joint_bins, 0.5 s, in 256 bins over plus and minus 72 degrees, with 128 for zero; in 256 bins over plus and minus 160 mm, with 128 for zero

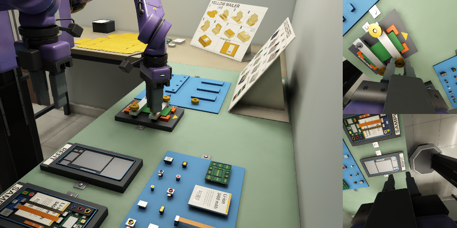R joints 146 71 42 131 74 101 -69, 380 -268 157, 0 0 -100, -100 0 0, 33. L joints 117 -3 48 76 -29 -71 122, 519 -27 62, 0 0 -100, 72 -70 0, 27. Torso joints 699. Base. Camera 785 -702 411, -27 85 -46, 95 32 4

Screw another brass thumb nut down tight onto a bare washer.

128 128 128 128 128 128 128 90 113 138 149 128 108 111 31 0 128 128 128 128
